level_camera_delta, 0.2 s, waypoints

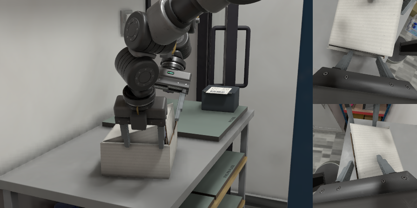R 15 296 1092, -21 81 -55, -98 -17 13, 69. L -29 329 956, 5 90 42, 99 0 -13, 70. Base. Camera 424, 0 24 97, 100 0 0

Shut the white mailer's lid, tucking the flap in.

R506514498497500479511 L500503500500499501499 B500500499
